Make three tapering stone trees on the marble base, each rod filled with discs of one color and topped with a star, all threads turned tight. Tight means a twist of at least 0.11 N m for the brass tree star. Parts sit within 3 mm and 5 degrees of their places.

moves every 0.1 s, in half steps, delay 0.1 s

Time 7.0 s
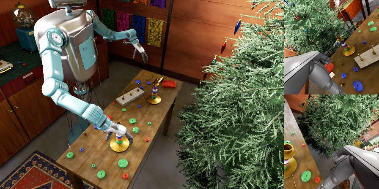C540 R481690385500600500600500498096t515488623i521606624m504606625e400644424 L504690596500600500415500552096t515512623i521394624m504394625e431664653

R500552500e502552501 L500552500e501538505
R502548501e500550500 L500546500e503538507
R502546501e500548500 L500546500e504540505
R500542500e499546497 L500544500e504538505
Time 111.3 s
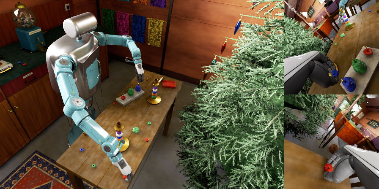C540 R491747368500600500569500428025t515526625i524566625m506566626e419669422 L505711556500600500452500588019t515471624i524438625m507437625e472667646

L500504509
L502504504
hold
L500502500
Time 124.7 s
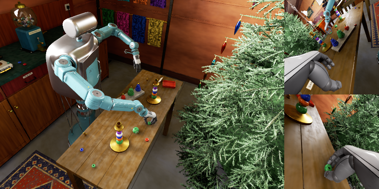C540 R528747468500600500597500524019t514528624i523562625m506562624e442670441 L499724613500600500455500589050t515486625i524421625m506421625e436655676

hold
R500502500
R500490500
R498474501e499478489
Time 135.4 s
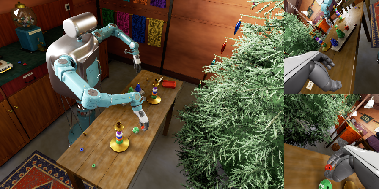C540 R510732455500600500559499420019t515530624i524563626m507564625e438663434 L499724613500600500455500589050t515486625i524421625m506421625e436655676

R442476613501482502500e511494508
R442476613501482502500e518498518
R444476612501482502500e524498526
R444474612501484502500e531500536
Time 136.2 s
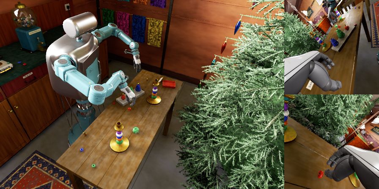C540 R488722499500600500577500436012t516534623i524561625m507562624e449663448 L499725613500600500455500589050t515486625i524421625m506421625e436655676

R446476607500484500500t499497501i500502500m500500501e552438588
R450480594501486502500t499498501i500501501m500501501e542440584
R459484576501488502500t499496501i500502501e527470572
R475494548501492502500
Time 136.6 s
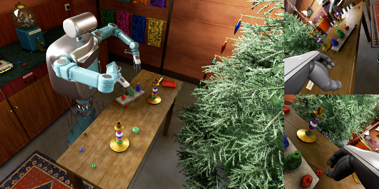C540 R477717521501600500584499445013t515533624i524561625m506562625e458653465 L499725614500600500455500589050t515486625i524421625m506421625e436655676

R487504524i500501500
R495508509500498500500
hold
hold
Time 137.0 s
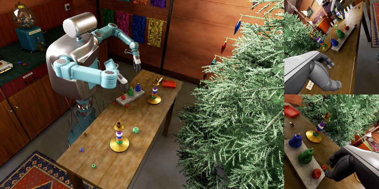C540 R474717526500600500585500448016t515531624i524562625m506562625e459654468 L499725613500600500455500589050t515486625i524421625m506421625e436655676

Rt500499500i500501500m500502500
R501502497500496500500t500493500i500507500m500507500
R504506496500490500500t500488500i500512500m500512500
R507512492500480500500t500484500i500516500m500516500
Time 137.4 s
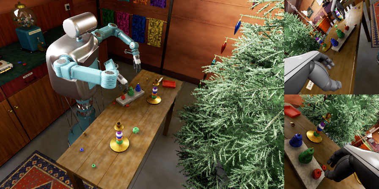C540 R474718525500600500587499451027t515526624i524568625m506568625e458654467 L499725614500600500455500589050t515486625i524421625m506421625e436655676

R509518487500470500500t500487500i500513500m500513500
R513522482500460500500
R516526479500452500500
R520530477500448500500e475488441
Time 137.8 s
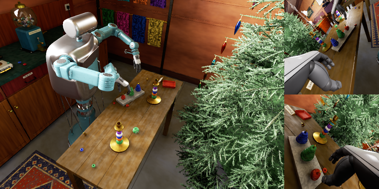C540 R478723521500600500598500481053t515513624i524581625m506581625e455653458 L499725613500600500455500589050t515486625i524421625m506421625e436655676

R520530477500448500500e473490444
R518530478500448500500e470492444
R518530478500448500500e469494446
R518530478501448502500e471494454
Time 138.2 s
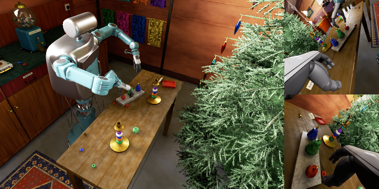C540 R482730517500600499598500519053t515513624i524581625m506581625e449651447 L499725613500600500455500589050t515486625i524421625m506421625e436655676

R518528478503450501500e473492460
R515532481502458499500
R513534485500466500500
R507530492500480500500
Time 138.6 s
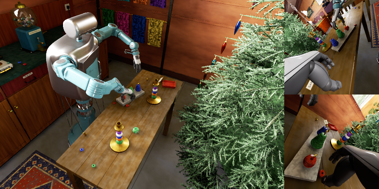C540 R484736513500600500589500545053t515513624i524581625m506581625e445651441 L499725613500600500455500589050t515486625i524421625m506421625e436655676

R503522496
R500514500
R500508500500500500500
hold
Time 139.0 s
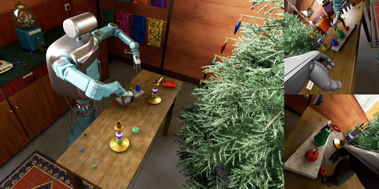C540 R485739513500600500588500548053t515513624i524581625m506581625e445653441 L499725613500600500455500589050t515486625i524421625m506421625e436655676

hold
hold
R498506501t500507500i500494500m500495500
R498516501t500512500i500489500m500489500
R497528499t500513500i500488500m500489500
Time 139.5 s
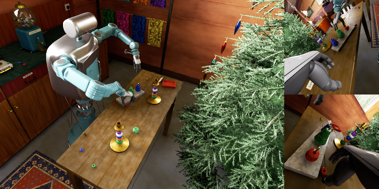C540 R484741513500600500588500548038t515520624i524573625m506574625e445654441 L499725614500600500455500589050t515486625i524421625m506421625e436655676

R497534499t500511500i500488500m500489500
R499530498t500509500i500495500m500490500
R500520500t500502500i500495500m500496500
R500510500t500503500i500496500m500496500
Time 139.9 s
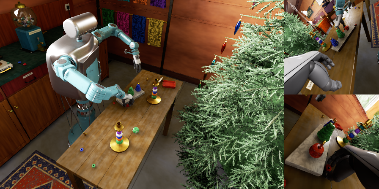C540 R484747513501600500588500548021t515528624i524565626m506565625e445659441 L499725613500600500455500589050t515486625i524421625m506421625e436655676

Rt501501500i500498500m501500500
Rt501505499i499498499m500498499
hold
Rt501507498i500496499m500497499
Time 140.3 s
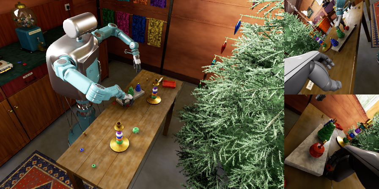C540 R484747512500600500588500548020t515529624i523564625m506564625e445659441 L499725613500600500455500589050t515486625i524421625m506421625e436655676

hold
hold
hold
hold
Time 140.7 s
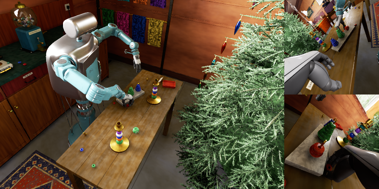C540 R484747512500600500588500548019t515529624i524563625m507564625e445659441 L499725613500600500455500589050t515486625i524421625m506421625e436655676

R500492500e503486501
R500478500
R499450503500498500500t501506499i499498499
R496430504500494500500t501504500
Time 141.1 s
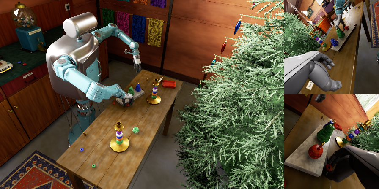C540 R484740513500600500587500549019t515529624i524563625m507564625e445655441 L499725614500600500455500589050t515486625i524421625m506421625e436655676

R488414517500480500500
R478410533501464502500e501402511
R472420543501454502500t501505499i500498500
R469438546500452500500t501506498
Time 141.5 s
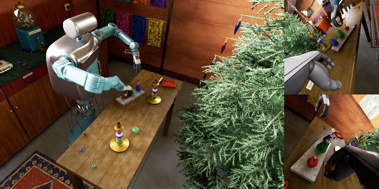C540 R479722520500600500572500570019t515529625i524563625m507563625e445637443 L499725614500600500455500589050t515486625i524421625m506421625e436655676

R473454540500456500500t501507498i500497500
R478466533498462501500t501505499
R486484522498476501500t500505499
R493498512500488500500
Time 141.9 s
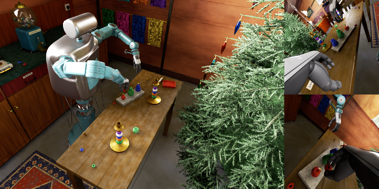C540 R475717526500600499554500584019t515529624i524563626m507563625e446624451 L499725614500600500455500589050t515486625i524421625m506421625e436655676

R497506504
R500504500501498502500
R500502500
hold
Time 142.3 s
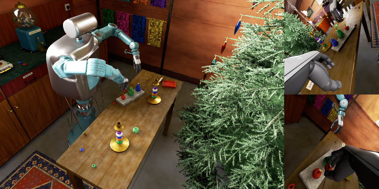C540 R475717526500600500552500585019t515529624i524563626m507563625e446624451 L499725614500600500455500589050t515486625i524421625m506421625e436655676

hold
hold
R498512501
R496524502
R496530502
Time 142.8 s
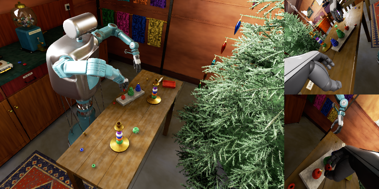C540 R475719526500600500552500585019t515529624i524563626m507563625e447627451 L499725614500600500455500589050t515486625i524421625m506421625e436655676

R498528501
R500520500
R500514500
R500512500
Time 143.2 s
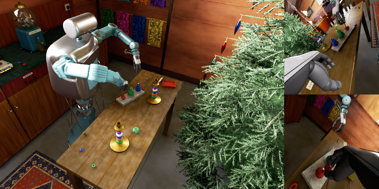C540 R474724526500600500552500585019t515529624i524563626m507563625e448633449 L499725613500600500455500589050t515486625i524421625m506421625e436655676

R500516500
R500522500
R500526500
R500526500
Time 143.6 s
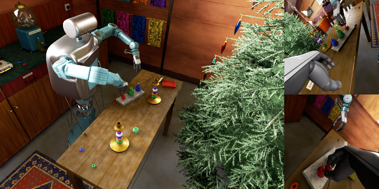C540 R474728526500600500552500585019t515529624i524563626m507563625e449637449 L499725613500600500455500589050t515486625i524421625m506421625e436655676

R500522500
R502516499
R500508500
hold
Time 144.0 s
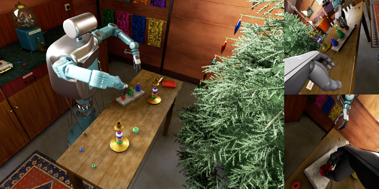C540 R474732526500600500552500585019t515529624i524563626m507563625e450641448 L499725613500600500455500589050t515486625i524421625m506421625e436655676

hold
R500502500
hold
hold
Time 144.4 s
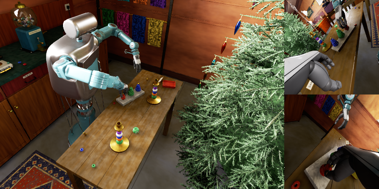C540 R474732526500600500552500585019t515529624i524563626m507563625e450641448 L499725613500600500455500589050t515486625i524421625m506421625e436655676

R500500500t501504499i499499499m500499500 L494502492500506500500
Rt500501500i500499500 L483502479500514500500
R500498500t500499500i500501500m500501500 L465504461500524500500
Rt500499500i500501500m500501500 L451508442500536500500
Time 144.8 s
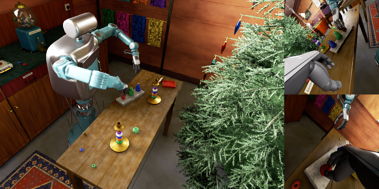C540 R474732526500600500552500585021t515528625i524564626m507564625e450641448 L494725608500600500467500594050t515486625i524421625m506421625e436656676

R500498500t500498500i500502500m500502500 L436510420500546500500
R501496502t500498500i500503500m500503500 L429512401500550500500
R500486500t500495500i500507500m500506500e499480507 L428512391500548500500
R499472498t500490500i500511500m500511500 L434512385500542500500
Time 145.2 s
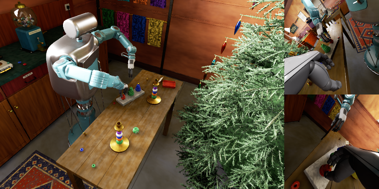C540 R474731526500600500552500585026t515526625i524567626m507567625e450639449 L481728590500600500498500600050t515486625i524421625m506421625e445662671

R493454486500496500500t500488500i500512500m500512500 L441512382500532500500
R484446468500494500500t500491500 L450514377501522502500
R471460432500488500500 L458512374e577554417
R457488403500482500500 L462512378
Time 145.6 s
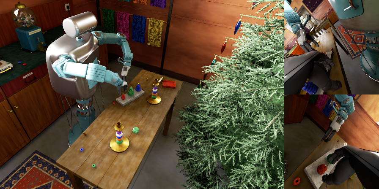C540 R470721516500600500546500589049t515515625i524579626m507579625e444626445 L469731561500600501515499599050t515486625i524421625m506421625e461674656

R458500411500484500500e443472448 L471508401497496499500
R469502433498488501500e451506446 L480506427497492499500
R474504448498488501500e452520443 L483506444498490501500
R475504450498488501500e447526442 L485504447500490500500
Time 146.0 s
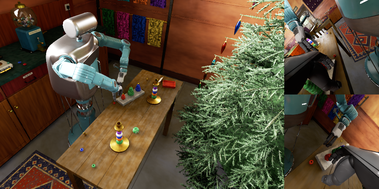C540 R463722502501600500538500592050t515514625i524579626m507579625e432625433 L465732545500600500509500600050t515486625i524421625m506421625e468682642

R471506436498488501500e428550431 L481508434500484500500
R461504417500484500500e387578411 L475510410499472498500
R452504399501480502500e359594413 L470512394499464498500
R444504387501476502500e349592438 L470514399499462498500
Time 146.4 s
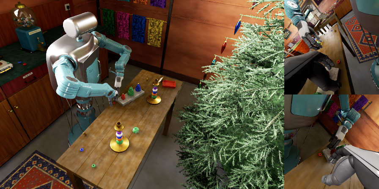C540 R455722484500600500527500596050t515514625i524579626m507579625e410640416 L459735526500600501489499599050t515486625i524421625m506421625e471692624

R445504384500476500500e357574464 L478518419498466501500
R445504380497476499500e379550486 L487520455497480499500
R444508378498476501500 L493524486
R447506379498476501500 L499516498
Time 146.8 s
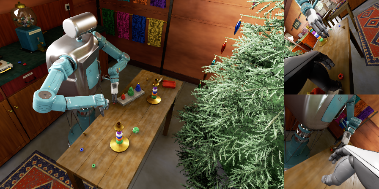C540 R444723462500600501512499599050t515514625i524579626m507579625e383652412 L457738518500600500477500597050t515486625i524421625m506421625e468699612

R448506381498478501500 L502508499500500500500
R447506379498478501500
R447506379496476502500 L500502500
R447506379496476502500
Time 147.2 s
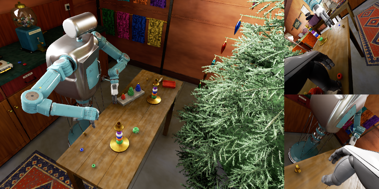C540 R431724434500600501494499600050t515514625i524579626m507579625e371654413 L457739518500600500477500597050t515486625i524421625m506421625e468699612

R447508379496476502500
R448516381496478502500
R454530393496480500500
R469554424496486502500
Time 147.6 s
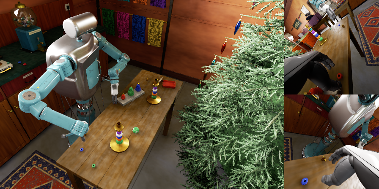C540 R421729412501600501479499598050t515514625i524579626m507579625e370654413 L457739518500600500477500597050t515486625i524421625m506421625e468699612

R483568457496490502500
R496556482
R499532494
R502514499
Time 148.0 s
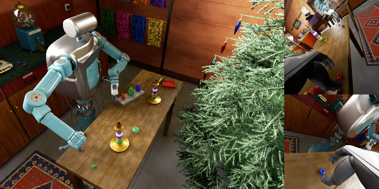C540 R419738408500600500476500597050t515514625i524579626m507579625e376654412 L457739518500600500477500597050t515486625i524421625m506421625e468699612

R502508499
hold
R500502500
hold
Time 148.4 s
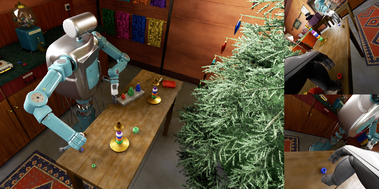C540 R419739408500600500476500597050t515514625i524579626m507579625e377654412 L457739518500600500477500597050t515486625i524421625m506421625e468699612

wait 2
R500506500t500506500i500496500m500496500 L500506500t500494500i500504500m500504500
R500516500t500511500i500490500m500491500 L498516501t500489500i500509500m500510500
R499528498t500513500i500487500m500488500 L498528501t500487500i500512500m500512500
R501534497t500512500i499487500m500488500 L498534501t500488500i500512500m500512500
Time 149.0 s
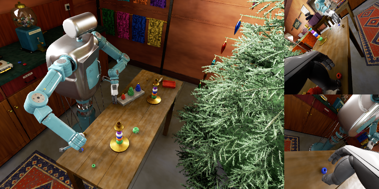C540 R419742408500600500476500597037t515521625i524573626m507574625e378655412 L457742518500600500477500597037t515479625i524427625m506427625e467700613

R500530500t500511500i499491500m500488500 L500530500t500489500i500512500m500512500
R500520500t500504500i500493500m500495500 L500522500t500497499i500501500m500502499
R500510500t500504500m500495500 Lt501494498i499503499m500503499
Rt500503499i500496499m499498499 Lt500497500i500503500m500503500
